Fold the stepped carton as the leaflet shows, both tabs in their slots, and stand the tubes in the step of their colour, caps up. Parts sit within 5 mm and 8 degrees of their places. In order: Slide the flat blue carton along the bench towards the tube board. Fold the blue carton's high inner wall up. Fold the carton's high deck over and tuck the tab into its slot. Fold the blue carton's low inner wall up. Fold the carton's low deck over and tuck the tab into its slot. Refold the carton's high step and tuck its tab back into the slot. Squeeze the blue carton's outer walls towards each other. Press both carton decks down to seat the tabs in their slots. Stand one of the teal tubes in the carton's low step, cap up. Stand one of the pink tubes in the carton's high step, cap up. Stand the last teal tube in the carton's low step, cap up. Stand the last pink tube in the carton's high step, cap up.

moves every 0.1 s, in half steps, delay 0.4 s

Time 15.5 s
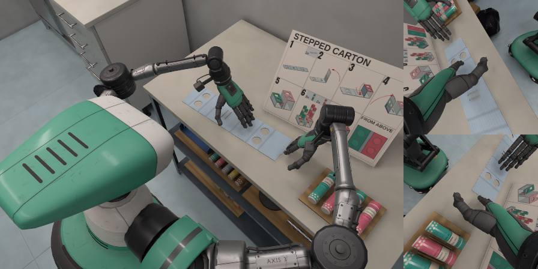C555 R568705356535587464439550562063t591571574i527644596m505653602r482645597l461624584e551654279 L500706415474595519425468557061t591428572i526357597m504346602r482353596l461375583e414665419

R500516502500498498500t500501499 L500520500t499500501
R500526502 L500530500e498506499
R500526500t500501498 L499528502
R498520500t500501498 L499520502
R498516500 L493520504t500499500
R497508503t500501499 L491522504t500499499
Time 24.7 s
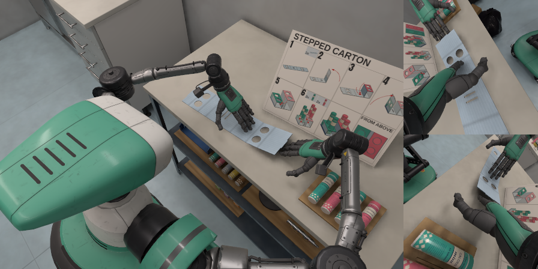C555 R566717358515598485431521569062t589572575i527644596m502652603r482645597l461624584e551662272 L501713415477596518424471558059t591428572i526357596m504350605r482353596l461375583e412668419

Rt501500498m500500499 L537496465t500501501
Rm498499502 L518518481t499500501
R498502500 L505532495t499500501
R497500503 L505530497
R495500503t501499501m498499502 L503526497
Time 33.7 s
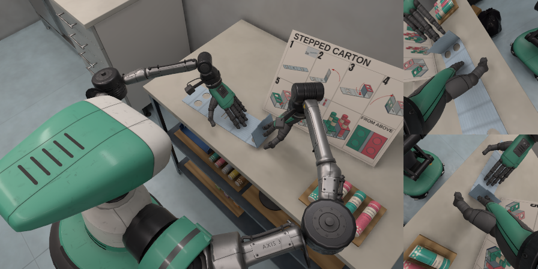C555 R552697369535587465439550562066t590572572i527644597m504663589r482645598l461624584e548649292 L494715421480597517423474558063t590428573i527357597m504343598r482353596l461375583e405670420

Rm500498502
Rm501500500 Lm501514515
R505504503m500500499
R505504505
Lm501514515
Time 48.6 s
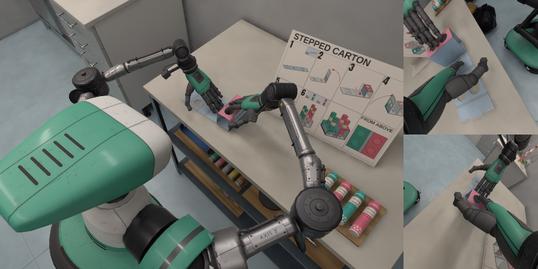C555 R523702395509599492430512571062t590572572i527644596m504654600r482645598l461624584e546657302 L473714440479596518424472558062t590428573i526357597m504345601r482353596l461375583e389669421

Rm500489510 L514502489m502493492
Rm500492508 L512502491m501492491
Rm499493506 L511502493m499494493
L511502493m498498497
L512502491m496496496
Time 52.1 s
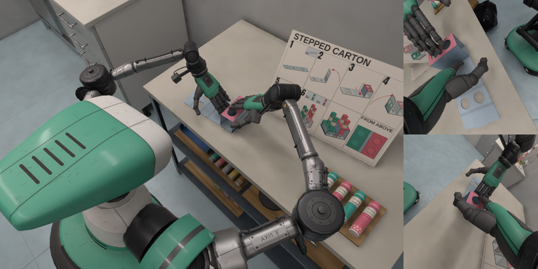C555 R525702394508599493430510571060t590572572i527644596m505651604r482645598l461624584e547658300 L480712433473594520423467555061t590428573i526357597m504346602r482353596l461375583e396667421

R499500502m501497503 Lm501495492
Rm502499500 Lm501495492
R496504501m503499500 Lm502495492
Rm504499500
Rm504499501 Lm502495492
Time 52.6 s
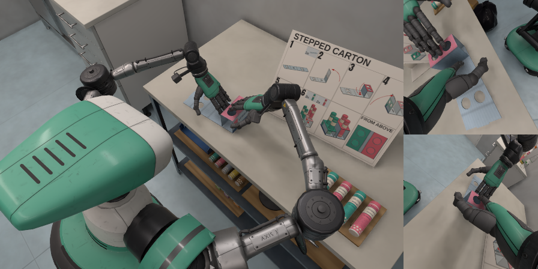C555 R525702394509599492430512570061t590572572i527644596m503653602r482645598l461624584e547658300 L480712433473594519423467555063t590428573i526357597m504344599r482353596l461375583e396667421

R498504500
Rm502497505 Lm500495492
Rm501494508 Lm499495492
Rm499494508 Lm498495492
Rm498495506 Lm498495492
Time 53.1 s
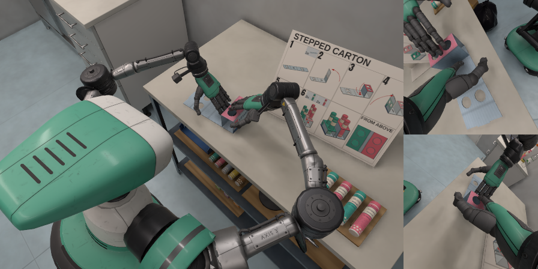C555 R525702394509599491431513571061t590572572i527644596m506653601r482645598l461624584e547657301 L480712433473594520423467555063t590428573i526357597m505343598r482353596l461375583e396667421

Rm497497503 Lm498495492
Rm497503496 L500500500m498495492
Rm498506492 L493498506500498498500
L486496510m499495492
R498498500m501506492 L486490510m501495492
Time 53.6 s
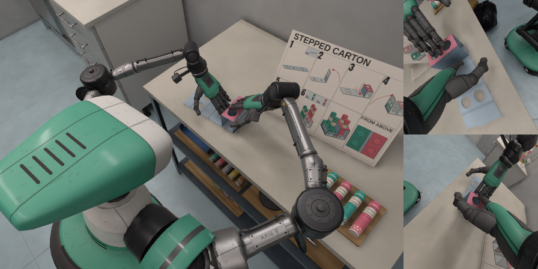C555 R524701395509599491430512571061t590572572i527644596m504652604r482645598l461624584e547657301 L480712433473594520424467555063t590428573i526357597m504343597r482353596l461375583e396667421

R500486498m504505492 L487482507m503497495
R503470495m505505492 L491470506m504501501
R503462495m502500500 L490462509m501506509
R490468509494500493500m499498503 L480452519503500505500m499508512
R473482523489500488500m498497504 L463446534506500509500
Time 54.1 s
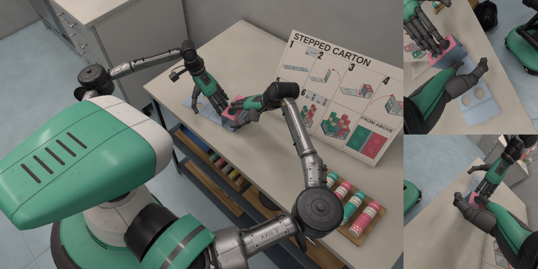C555 R524702394510599490430514570064t590572572i527644596m503658597r482645598l461624584e546657301 L478711434474594519423467555066t590428573i526357597m503338590r482353596l461375583e394667421

R452494540487500487500m499497503 L441450555506502509500
R442502549487500489500 L423462572506502509500m500501501e465476498
R436510552487498489500m500502498 L412476579506502509500m500500499
R440518549489498488500 L410486579506502509500m500498498
R445532546491500488500 L410506579507502511500m500497496
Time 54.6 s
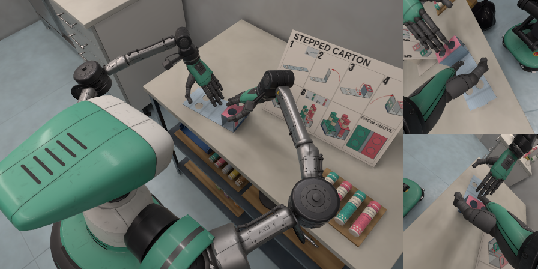C555 R522695396515598485431521569062t590572572i527644596m505655600r482645598l461624584e544653305 L472700439470593522424463554062t590428573i526357597m505345601r482353596l461375583e392663421

R454542540491500490500m500501498 L417522573507502511500
R469546526492500492500 L442538551507502511500
R484538512494500493500 L468540530506500507500
R495522503497500497500m500503496 L490528511503500505500
hold
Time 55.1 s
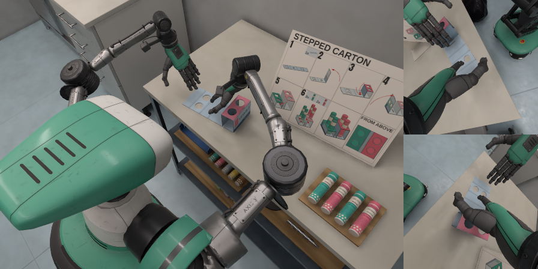C555 R507700408525594475434535566062t590572572i527644596m505655601r482645598l461624584e532650323 L449696459464589527428455553061t590428573i526357597m505347602r482353596l461375583e383660421

L501500498
hold
hold
R502510501500498500500 L495508495502498500500
R503524505500494500500 L489520486502494500500
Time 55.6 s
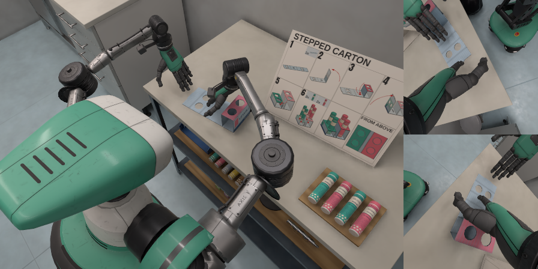C555 R504706411529592472435540565062t590572572i527644596m505654602r482645598l461624584e527652330 L443703465460587530431450552061t590428573i526357597m505347603r482353596l461375583e380662420

R503530505498494500500 L487526487e474502494
R500524502 L492524492500496498500
R501520498 L500518498
R505522495 L501514498
R508528492m500504494 L505508497m500495494
R508542492m499505492 L509506494m499494492
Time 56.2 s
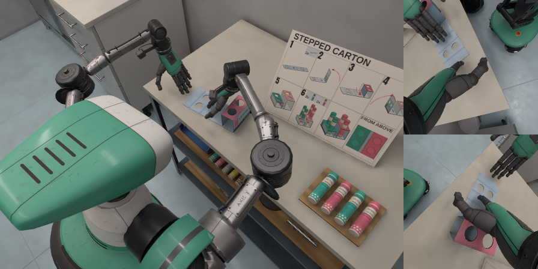C555 R505710412529591472433541563062t590572572i527644596m505654602r482645598l461624584e526654330 L441706463459586530430450550061t590428573i526357597m505347603r482353596l461375583e377663419

R505542495m498505492 L512504491m499494492
R501534498m497505492 L515504492
Ri500499501m496504493 L517504492499502502500m500495492
Ri500498502m496500499r500499501 L517502492m502495492
Ri499497504m498494509r500499500 L517498492m502494493
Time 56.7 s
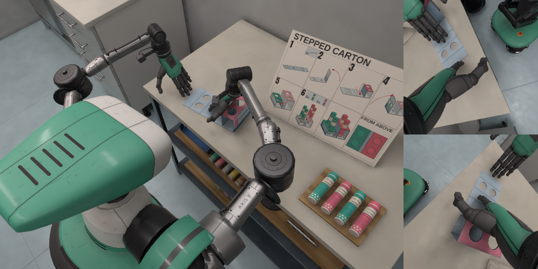C555 R506714411528593475433537564064t590572572i527644596m505659595r482645598l461624584e529657329 L442709462460587529428451549062t590428573i526357597m504346601r482353596l461375583e376663419

Ri499496504m500490514r500499500 L513492495m504494493
Ri499497504m503489515r501498501 L510486498m505494493
Rm505488516r501499501 L508480498m506494493
Ri499500501m506489515r501500502 L507474496
Ri498503497m507490513r501496505 L509470494
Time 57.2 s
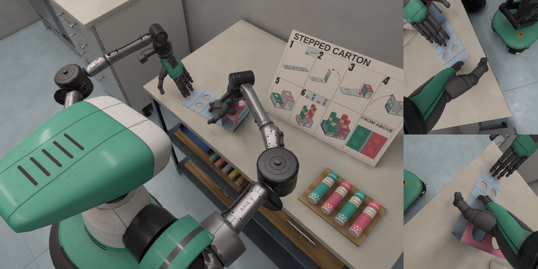C555 R506716411526594477432534565066t590572572i527644596m502662590r482645597l461624584e530658327 L443708460460587529428450549058t590428573i526357597m503352609r482353596l461375583e377663419

Ri498504494m508489513r500497504 L509468496m500494492
Ri497505493m508488515r499498502 L508468498m496497497
Ri498505493m508486517r498499501 L506470499m496499499
Ri499505493m507486517r497500500 L505474497m497501501
R504524491485498489500i501505493m506486517r496500500 L506478499
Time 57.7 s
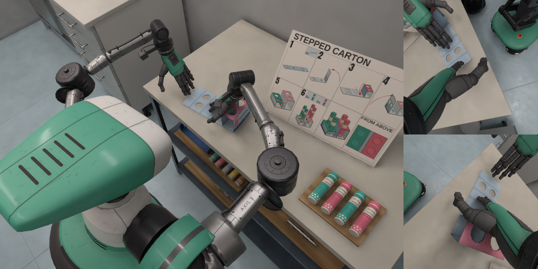C555 R506716411525594478431533565064t590572572i527642599m504660594r483644599l461624584e530658327 L445703459459587529429450549061t590428573i526357597m509348604r482353596l461375583e379662420

Ri502501498m505487516r495500499 L506482499
Ri502498502m504488516r495500499 L504488501
Ri501495506r497500499
Rm503487516r500499500 L502500501
R503522493m502486517r504499501
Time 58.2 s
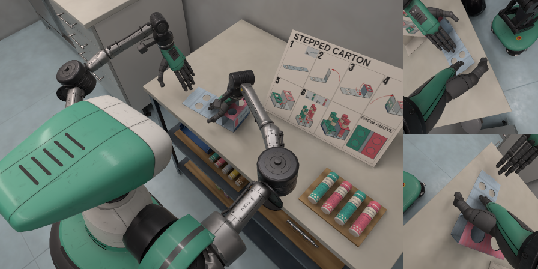C555 R506716411525594478432533565067t590572572i525648592m505660594r483645598l461624584e530658327 L446696458460587529429450550061t590428573i526357597m504347602r482353596l461375583e380660420

Ri500498503m501486517r507498503
Ri500497504r509498504
Ri500496505m500486517r508495506
Ri500496505r505496505 L503502503
Ri500496505m499486517r501497504
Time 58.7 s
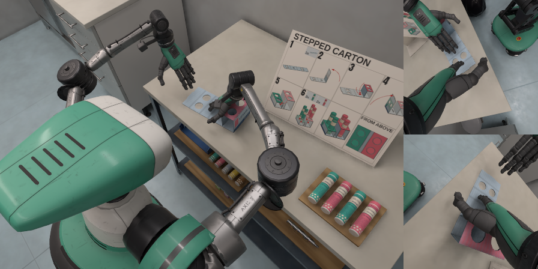C555 R506716411525594478432533565065t590572572i527645595m505661592r480645596l461624584e530658327 L447694458459587529429450550061t590428573i526357597m504346602r482353596l461375583e381659420

Ri500498501r498497503 L503502503
Ri500504494r496501498 L501502504
Ri501505493m499486517r494505493
Rr494505493
Ri502505493m502486517r495505493 L497506505
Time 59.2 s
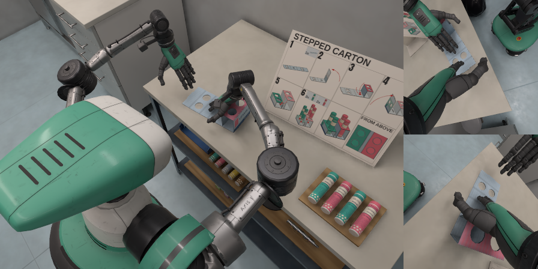C555 R506716412525594478432533565064t590572572i527643598m505660594r485644599l461624584e530658327 L447694458459587529429450550061t590428573i526357597m504346602r482353596l461375583e381659420

Ri502505493m503487517r499505493 L482526519497500495500
Ri501502497m504487516r503503497 L466546531493500489500
Ri499498502m505487516r504498502 L461558534491498488500
Ri499496506m506486517r503496506 L470558528491500490500e472510494
Ri499496505r502496505 L487550513497500497500e487508497
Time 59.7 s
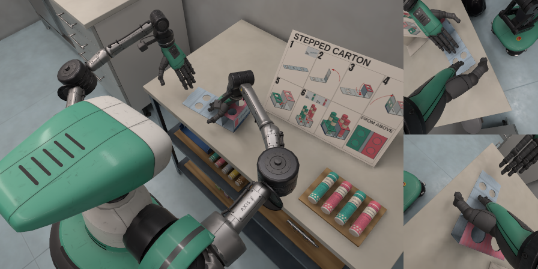C555 R506716411525594478431533565066t590572572i527646594m503660593r478647595l461624584e530658327 L447694458459587529429450550061t590428573i526357597m504346602r482353596l461375583e381659420

Rm505486517 L501540504503500503500
Rr501497503 L507528496
Ri499497503m503486517r500497503 L507520496
Rm502486517r500496504 L509508494
Ri499497503m501486517r500496504 L511506493m500500501
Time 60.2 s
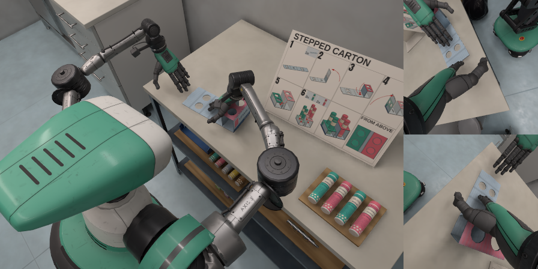C555 R506716411525594478432533565066t590572572i527645595m505660593r482647596l461624584e530658327 L440707464466591524425458552061t590428573i526357597m504346602r482353596l461375583e375663419

L513504493
Rm501486517r501498503 L511502495
Ri500499502r501499502 L509502496m500499499
Ri501500501r502499502 L507500496499500502500m500494493
Ri502500500r502500501 L506500499495500497500
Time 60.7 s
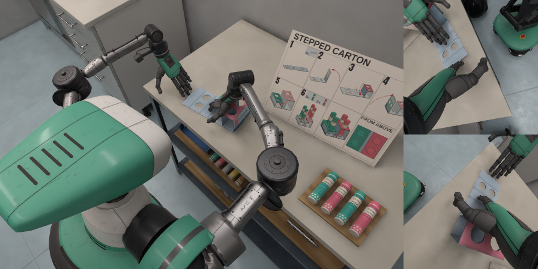C555 R505716411525594478432533565064t590572572i526643597m505660593r482644598l461624584e530658327 L441710463465590526426457551062t590428573i526357597m504346602r482353596l461375583e375664419

Rm502486517r502500500 L502498501491502490500m501494493
Ri502501498m503486517r502500499 L502498501488502482500
Ri501500499m502486517r501505493 L502498500485500481500
Ri501500499 L506496499486500483500m501494493
Ri499500500m501486517r500505493 L508494498489502486500m501494493
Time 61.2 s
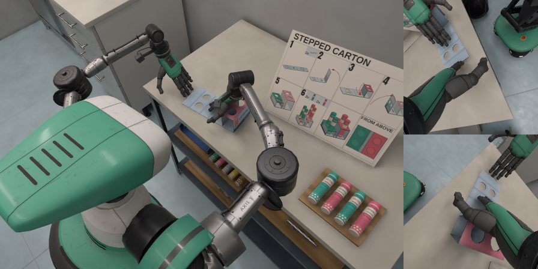C555 R506716411525594478432533565064t590572572i527643597m504660594r482645598l461624584e530658327 L442710462466591524425458551060t590428573i526357597m504350606r482353596l461375583e375664419

Rm501486517r498505493 L509488496494502491500
Ri499500501r498504495 L511484493m501494493
Rm501486517r499500499 L512482491m501494493
Rr500496505 L515484492
Ri499499502r500496506 L515486492m501494493
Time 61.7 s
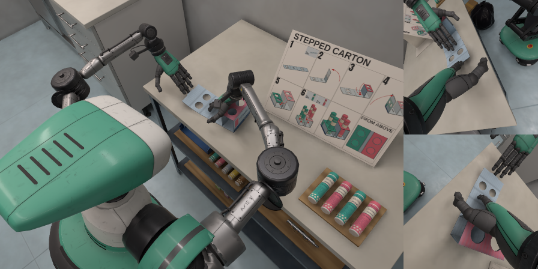C555 R506716411525594478432533565065t590572572i528644596m505660594r484647596l461624584e530658327 L443709462479597515421474555059t590428573i526357597m504352608r482353596l461375583e373666418

L515488492m502493492
Ri499498502m502486517 L511492493m501491490
Ri500503496m503486517r501500500 Lm501487486
Ri500505493m504486517r500503495 Lm501485484
Ri500505493r500505493 Lm501486484
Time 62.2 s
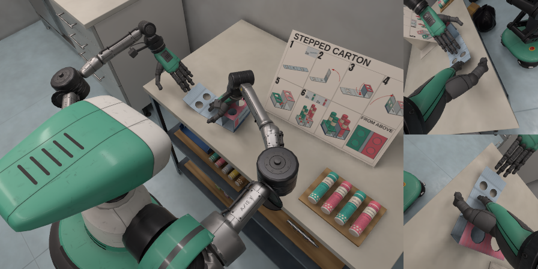C555 R506716411525594478432533565065t590572572i527644597m504660594r482647596l461624584e530658327 L444706460480597515420476555057t590428573i526357597m504355611r482353596l461375583e373665418

Ri500499500m504486516r500501498 Lm500486484
Ri500496505m504487516r500497504 Lm499488483
Rr500496505 Lm498493489
Rm502486517r500497503 Lm498499499
Lm497508511
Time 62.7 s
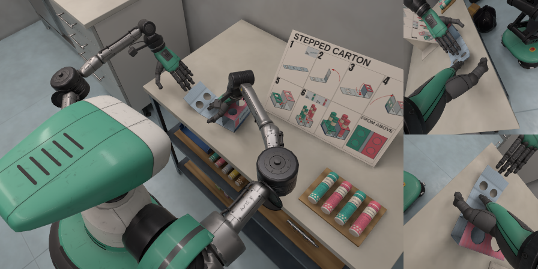C555 R506716411525594478432533565066t590572572i527648591m504659595r482649593l461624584e530658327 L445704460481597514420476555061t590428573i526357597m505347603r482353596l461375583e373665418

Rm501488515r500499501 Lm498514517
Rm501490513
Rm501491511 Lm501497497
Rm501492510 Lm503493493
Rm501493510 Lm505493493
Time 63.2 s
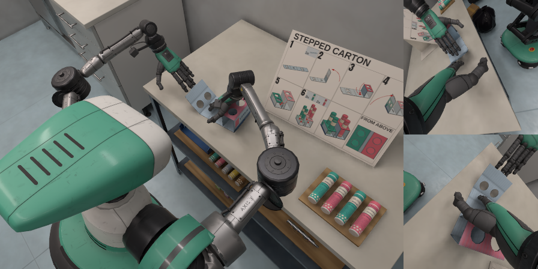C555 R506716411525594478432533565064t590572572i526644596m505659595r482645597l461624584e530658327 L446705459481597515421476556064t590428573i526357597m503342596r482353596l461375583e374665418

Rm501494509 Lm505494493
Rm501494508 Lm504494493
Ri500499501m502492510 L497508505m501494493
Ri501498503m502488515r501498503 L484520512498498499500m498494493
Ri501496505m502486517r501496505 L474534519m494495492
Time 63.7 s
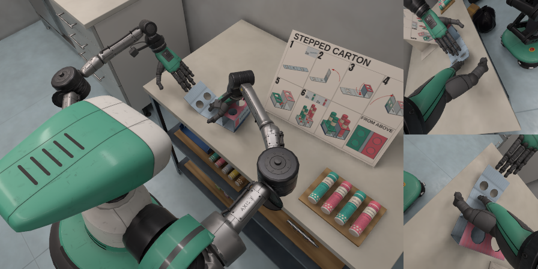C555 R506716411525594478432533565064t590572572i526644596m504659594r482645597l461624584e530658327 L445704459481597515420476556060t590428573i526357597m505350606r482353596l461375583e374665418

Ri501495506r501495507 L473542523497498497500m492495492
R501516496m502486517 L480544519m492495492
R498504499i501498502m502486517 L490538511497500497500m499497495
R493490504i501501498m502486516r501497503 L502530501m504502503e496502499
R489482507i500504494m502485516r500504494 L513518493m505506509
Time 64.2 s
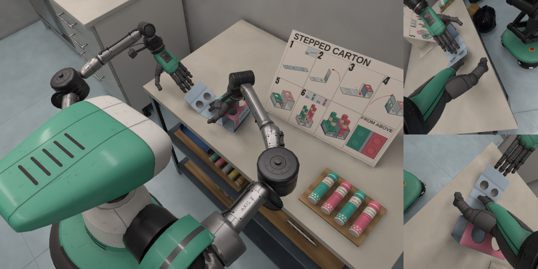C555 R506716411525594478432533565065t590572572i527644596m504660592r482645597l461624584e530658327 L443708461481597514420477555063t590428573i526357597m505343598r482353596l461375583e372666418

R489476507i499502497m502485515r499505493 L516508488m503506508
R493470504i499500500m501486512r499503496 L512500489
R487468507m499496504 L507500494
R468470522497498497500m498508493r500499501 Lm502502501
R456484531m499511490 Lm503502501
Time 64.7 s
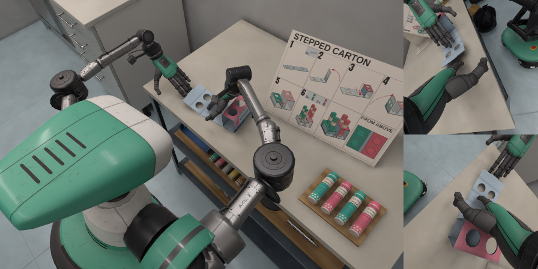C555 R504713413527593475432537564061t590572572i528643597m505652603r483642601l461624584e528657330 L441717463483598512419479555063t590428573i526357597m503343597r482353596l461375583e371667418

R467508524m499509491r500500501
R486526511500498500500 Lm502500501
R497532503m500502498 L501502498m500500502
R497528503 L503500495m498502504
R497524503m500500499 L503500495m496501502
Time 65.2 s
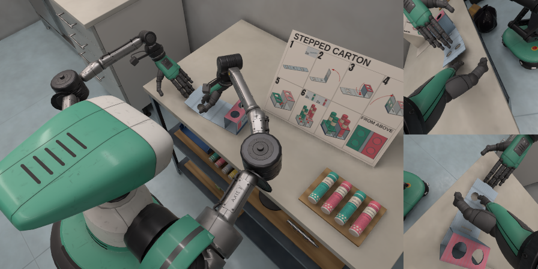C555 R499706416530591472433541562059t590572572i527643596m505649607r482645597l461624584e520653335 L443716461483598512419479555061t590428573i526357597m505348602r482353596l461375583e371667418

R500522500r500500499 L505502497m496501500
R505530495m500500499 L507502496m496495493
R506534492m500499501r500500499 L509500496
R505530495m500496505 L509498496m500494493
Rm499493509 L513496495m503494493
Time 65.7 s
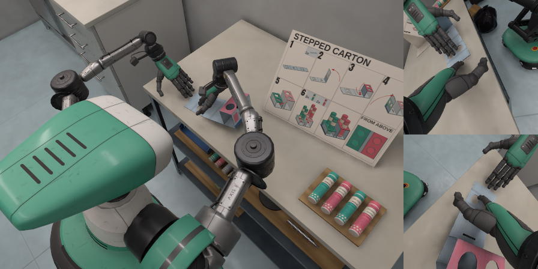C555 R496712418530592473432540561061t590572572i527643596m504654601r482645598l461624584e518656337 L443716461483598512419480555061t590428573i526357597m505348604r482353596l461375583e371667418

Rm499495508 L515488492503500503500m505494493
Rm498495508r500500501 L516478490506502509500m507494493
Rm498493509 L517464492512502518500m506495492
Rm497487514 L517458492516500523500m500499498
Rm496489513 L518456490519500526500m496500500
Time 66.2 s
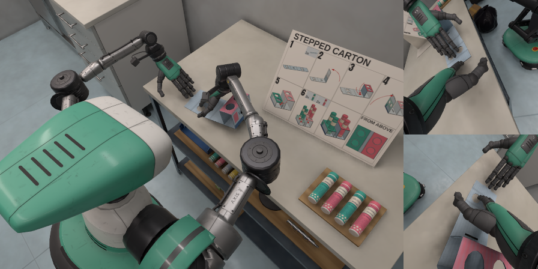C555 R497714418527594477431535563063t590572572i527643596m505657597r482645597l461624584e521658335 L444715460483598512419479555060t590428573i526357597m502350606r482353596l461375583e371667418

Rm496489512 L520462487519500526500
Rm496491510 L522472489513500521500
Rm497495506 L520484489508500515500m499499498
Rm498495505 L517494492
Rm498497503 L513502493
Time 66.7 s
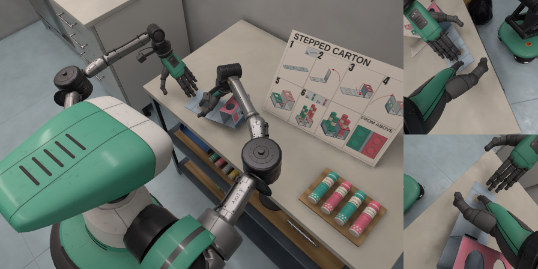C555 R497714418526594478430534563062t590572572i527643596m504656599r482645598l461624584e522658335 L448707457469592522424462552062t590428573i526357597m507346601r482353596l461375583e377664419

Rm499498502 L509506496m500497496
Rm499494507 L508506498
Rm499489512
Rm499485516
hold
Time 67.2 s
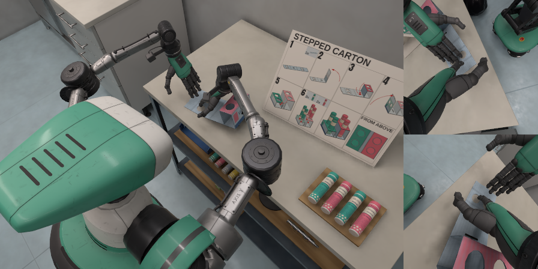C555 R497715418526594478430534563063t590572572i527643596m504657597r482645598l461624584e522658335 L452702454459586529429450549061t590428573i526357597m504347603r482353596l461375583e383662421

hold
L477498516494500491500e470496495
R503520495m499489512 L454498530487500480500e449498492
R497508495 L447512535484500477500
R492496494m499489512 L458530531485500479500
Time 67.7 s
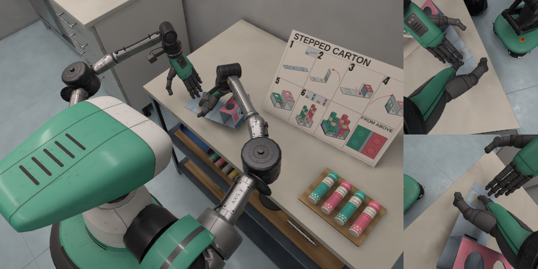C555 R497714418526594478430534563062t590572572i527643596m504655600r482645598l461624584e521658335 L453702453459587529428450549062t590428573i526357597m504346602r482353596l461375583e383662421

R491488498m500488512 L468542528486500483500
R496482499m503490510 L471538525488500484500
R498478499m505493507 L481524515493500489500
R501474496m506500499
R513470487m504509490
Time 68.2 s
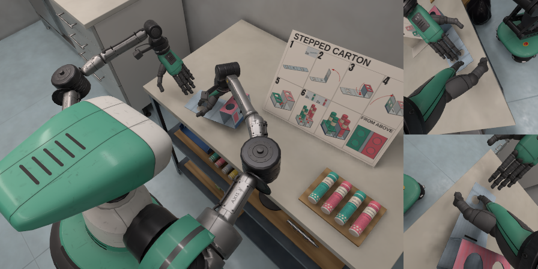C555 R496713418527594477431535563061t590572572i527643596m502653603r482645598l461624584e521657335 L444705458472594520423465553062t590428573i526357597m504346602r482353596l461375583e374663419

R525470477m500511487
R523480482m497507492
Rm496501499
hold
Rm499498502
